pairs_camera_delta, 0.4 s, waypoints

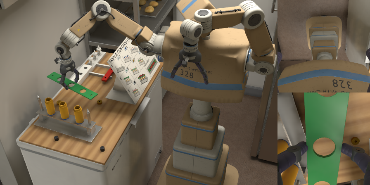R -359 -43 1979, 5 77 63, 63 -52 58, 48, tips 0 -32 146, 0 32 146. L 215 -60 1585, 5 78 63, -93 -19 31, 126, tips 0 75 146, 0 -74 147. Base. Camera 1390, -5 -78 -63

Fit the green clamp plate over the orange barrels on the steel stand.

R: position x=-7 y=+33 z=-70 rotation rx=-1.2 ry=-10.9 rz=-8.8 grip=-15 thumb thumb_x=+0 thumb_y=+23 thumb_z=-7 index index_x=+0 index_y=-33 index_z=-11 | L: position x=+0 y=+0 z=+0 rotation rx=+0.1 ry=+0.0 rz=+0.0 | base forward=+0 left=+0 turn_left=+0.0
